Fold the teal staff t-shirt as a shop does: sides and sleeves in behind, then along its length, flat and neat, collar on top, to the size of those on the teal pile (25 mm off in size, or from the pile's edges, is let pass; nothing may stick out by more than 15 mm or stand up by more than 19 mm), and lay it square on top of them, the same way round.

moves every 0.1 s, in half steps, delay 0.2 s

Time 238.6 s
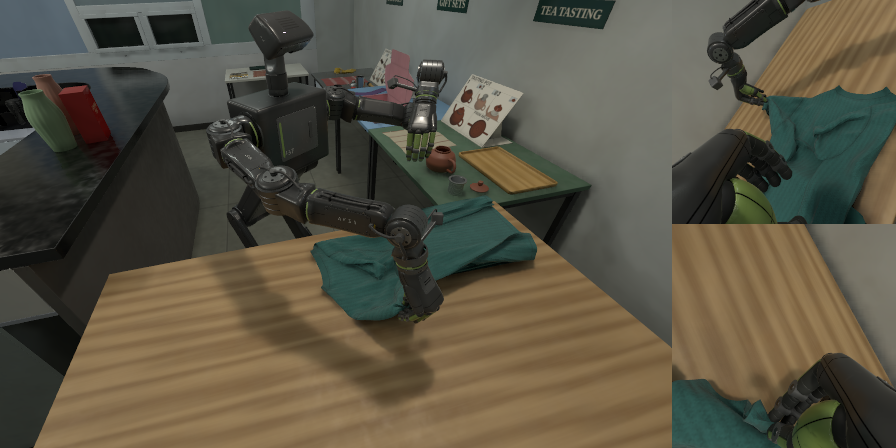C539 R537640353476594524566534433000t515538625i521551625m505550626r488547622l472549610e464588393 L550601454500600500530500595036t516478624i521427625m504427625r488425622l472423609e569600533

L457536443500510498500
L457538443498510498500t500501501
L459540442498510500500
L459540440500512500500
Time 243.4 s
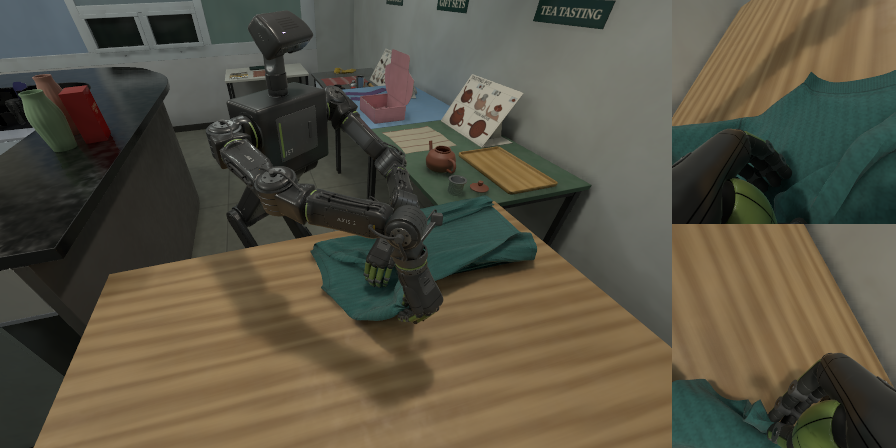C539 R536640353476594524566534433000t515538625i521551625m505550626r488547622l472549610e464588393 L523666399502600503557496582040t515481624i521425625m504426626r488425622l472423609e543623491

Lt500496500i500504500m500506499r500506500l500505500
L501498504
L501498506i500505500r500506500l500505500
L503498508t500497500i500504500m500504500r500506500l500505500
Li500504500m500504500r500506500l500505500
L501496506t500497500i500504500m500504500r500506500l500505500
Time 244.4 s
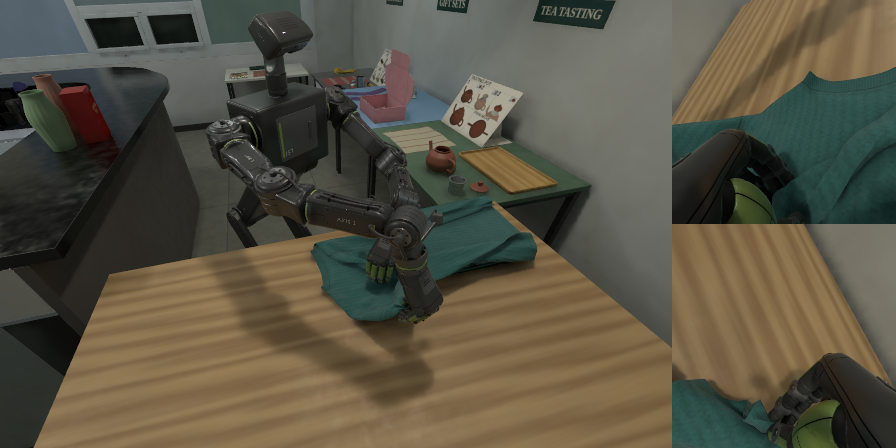C539 R536640353476594524566534433000t515538625i521551625m505550626r488547622l472549610e464588393 L524666400502600503557497582023t515474624i521435625m504437625r488439622l472435609e544624492

L503498508t500497500i500505500m500504500r500505500l500505500
L503498508t500497500i500505500m500504500r500506500l500505500
L501498508t500497500i500505500m500504500l500505500
L503498508t500496501i500505500m500505500r500505500l500505500
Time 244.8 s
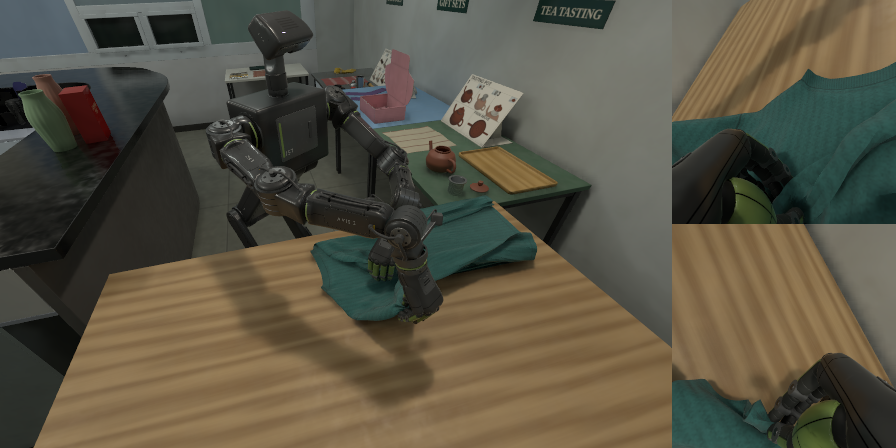C539 R536640353476594524566534433000t515538625i521551625m505550626r488547622l472549610e464588393 L525666401502600503557496582014t515470624i521441625m504442625r488445622l472442609e545623493

L503498506i500506500m500505500r500505500l500505500
Lt500495500i500506499m500505500l500505500
L501498504t500493500i500507499m500505500
Lt500493500i500506499m500505500
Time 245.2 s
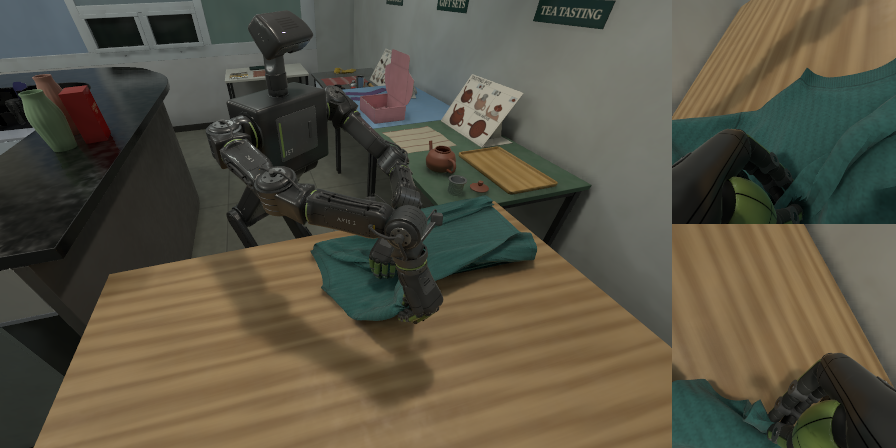C539 R536640353476594524566534433000t515538625i521551625m505550626r488547622l472549610e464588393 L526666402502600503557497582005t515467625i521446626m504447625r487452622l472448609e546623494

Lm500505499
Lt501482494i499511496m501506497l500501500
Lt503468487i498517493m501510495
Lt504460480i497521490m501513493
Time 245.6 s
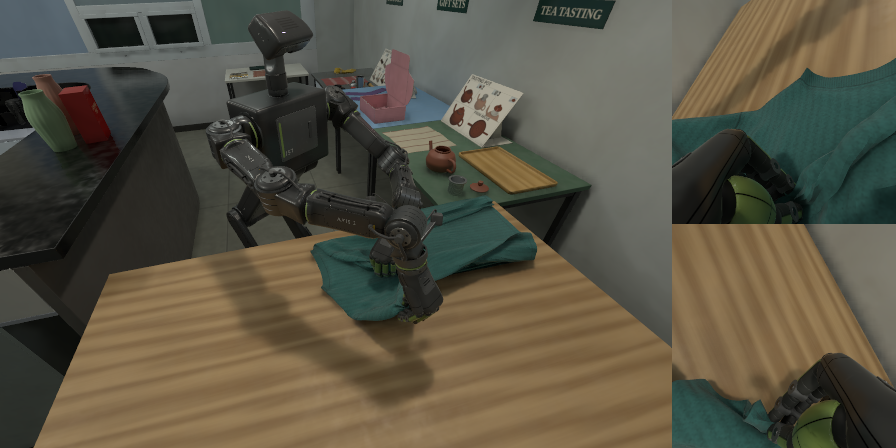C539 R536640353476594524566534433000t515538625i521551625m505550626r488547622l472549610e464588393 L526666402502600503557497582001t515466626i521449626m504450626r488453622l472451609e546623494

hold
hold
L498490502498502502500t504461481
L498480502
L496472503496502503500
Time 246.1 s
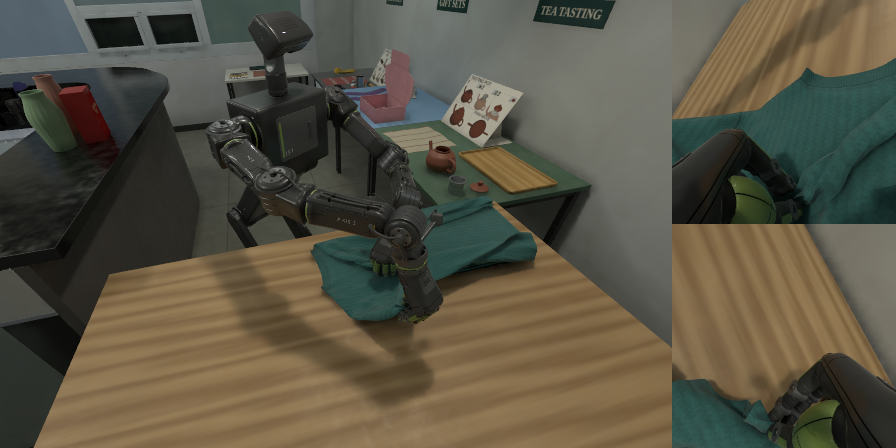C539 R536640353476594524566534433000t515538625i521551625m505550626r488547622l472549610e464588393 L526666402502600503558497582000t516465626i522449626m508450627r488453622l472451609e546623494

L494468503
L494466503498502500500
L494464503498504500500
L492464503
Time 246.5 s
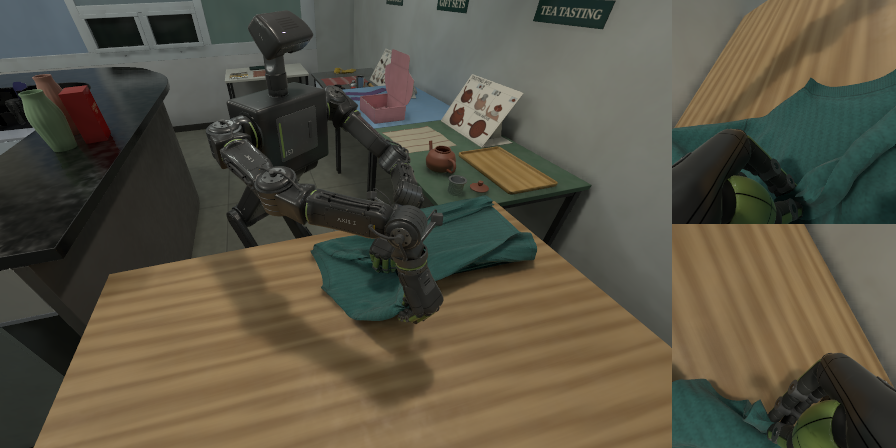C539 R536640353476594524566534433000t515538625i521551625m505550626r488547622l472549610e464588393 L525660403500600501559499581000t516465626i522449626m508449627r488453622l472451609e547622494

L491468504500504500500
L491474506500504500500
L491478504
L494486503500502500500
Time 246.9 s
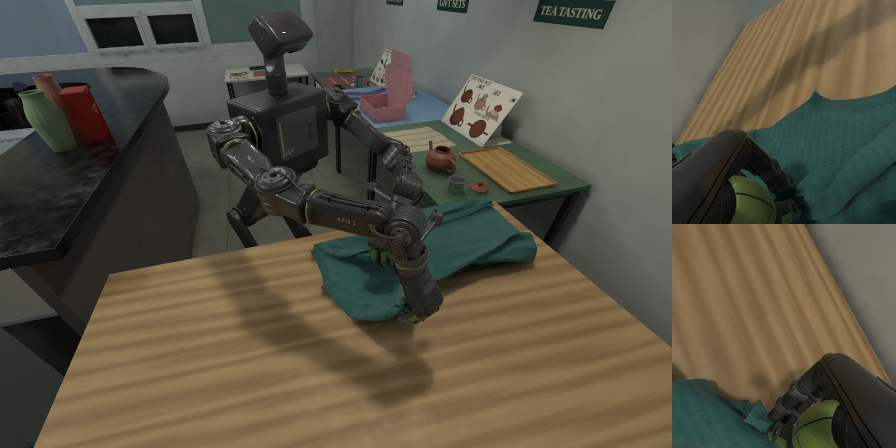C539 R536640353476594524566534433000t515538625i521551625m505550626r488547622l472549610e464588393 L524653403500600500561500579000t516465626i522449626m508449627r488453622l472451609e548619493

hold
hold
hold
hold
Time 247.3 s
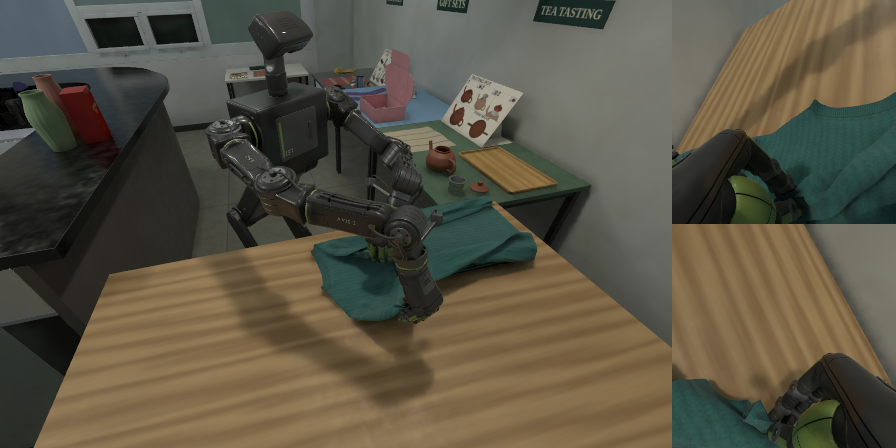C539 R536640353476594524566534433000t515538625i521551625m505550626r488547622l472549610e464588393 L523651403500600500562500578000t516465626i522449626m508449627r488453622l472451609e548619493

hold
L497486507
L492472510
L488464512500502500500
L486462515
L487458519500502500500
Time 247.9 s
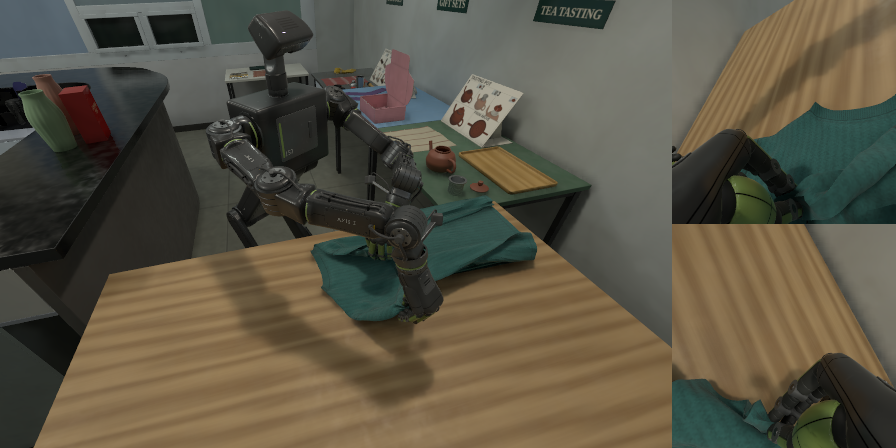C539 R536640353476594524566534433000t515538625i521551625m505550626r488547622l472549610e464588393 L522647404500600500562500578000t516465626i522449626m508449627r488453622l472451609e549617493

L487458521500502500500
L486458523500504500500
L483458528
L481456532500504500500
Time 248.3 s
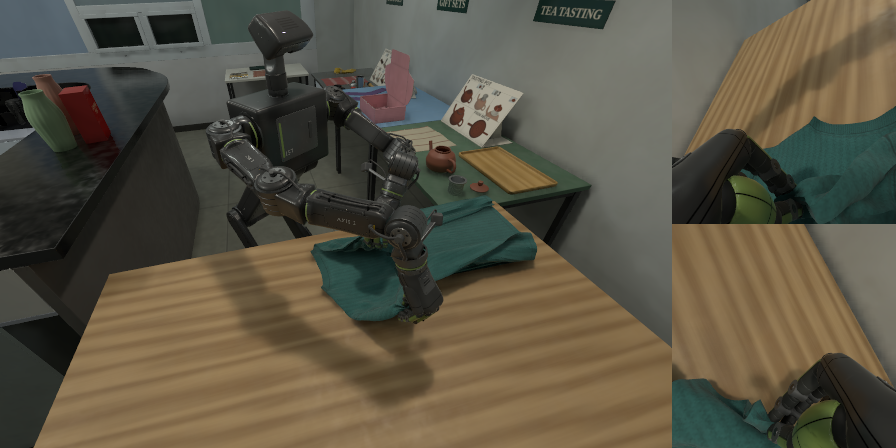C539 R536640353476594524566534433000t515538625i521551625m505550626r488547622l472549610e464588393 L519639407500600500564500577000t516465626i522449626m508449627r488453622l472451609e551615494

L482458536
L483460540500504500500
L481460544500504502500
L480464546500504502500
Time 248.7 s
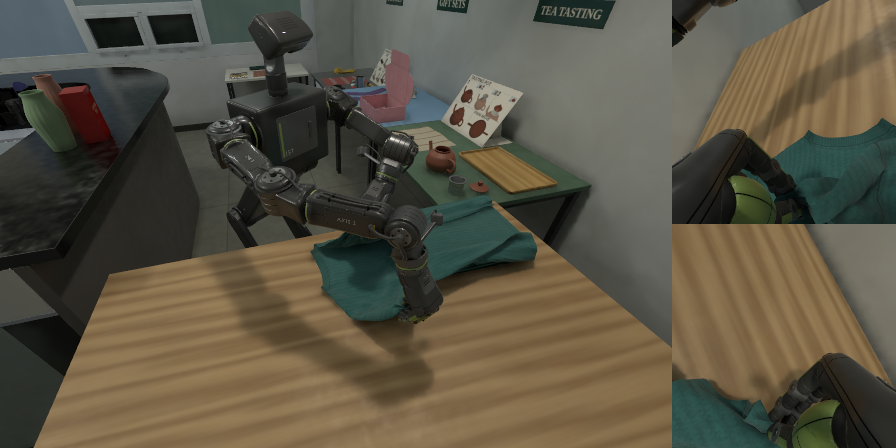C539 R536640353476594524566534433000t515538625i521551625m505550626r488547622l472549610e464588393 L515630414500600500566500575000t516465626i522449626m508449627r488453622l472451609e553612496

L482470546500504500500
L484476546500504500500e515490518
L486480547502504500500
L484484548502504500500
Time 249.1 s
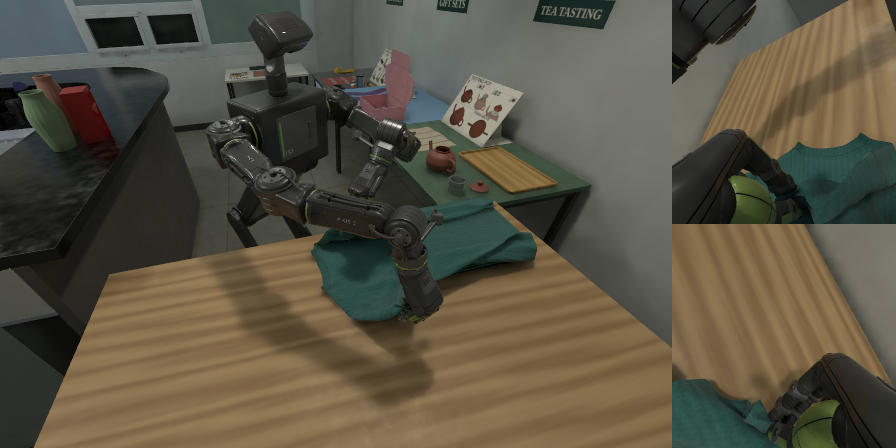C539 R536640353476594524566534433000t515538625i521551625m505550626r488547622l472549610e464588393 L511623424500600500568500573000t516465626i522449626m508449627r488453622l472451609e557611500

L486486545500504500500
L487490543
L489492541
L488494537500502500500
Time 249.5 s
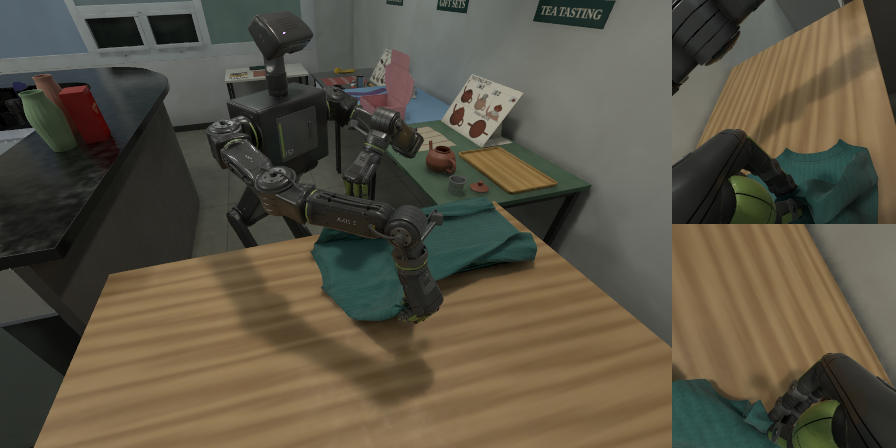C539 R536640353476594524566534433000t515538625i521551625m505550626r488547622l472549610e464588393 L508620434500600500570500571000t516465626i522449626m508449627r488453622l472451609e559611505

L491496530
L495498517
L497498507
hold
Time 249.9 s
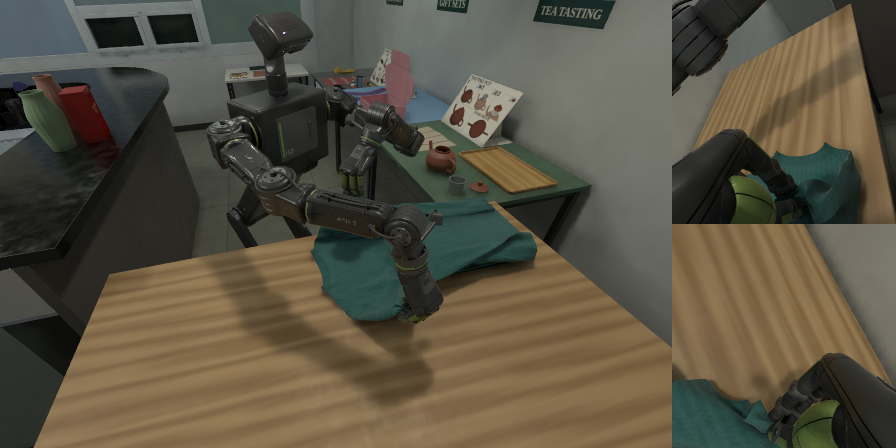C539 R536640353476594524566534433000t515538625i521551625m505550626r488547622l472549610e464588393 L506619441500600500571500571000t516465626i522449626m508449627r488453622l472451609e560611508

hold
hold
L498498502500502500500
L498498500
hold
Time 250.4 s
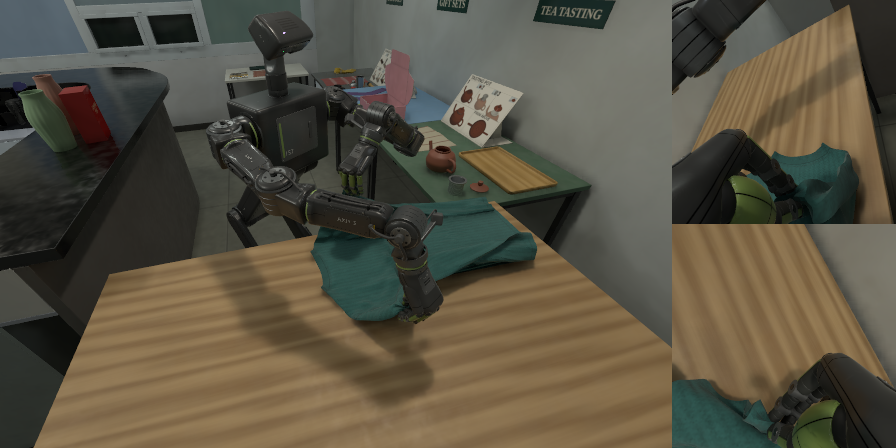C539 R536640353476594524566534433000t515538625i521551625m505550626r488547622l472549610e464588393 L506619441500600500571500570000t516465626i522449626m508449627r488453622l472451609e560611508

hold
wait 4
L502500489500498500500
L508502476
L508504468500498500500
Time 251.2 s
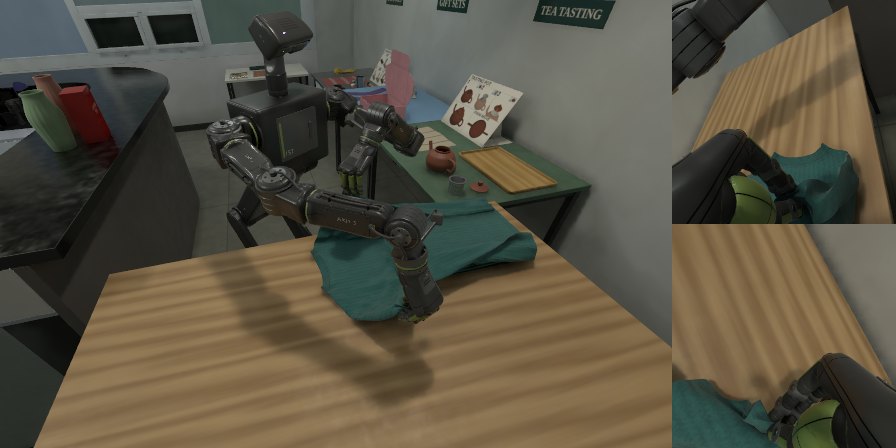C539 R536640353476594524566534433000t515538625i521551625m505550626r488547622l472549610e464588393 L506619440500600500571500570000t516465626i522449626m508449627r488453622l472451609e560611507

L510506466
L512510463500498500500
L511514459
L511516459498498500500
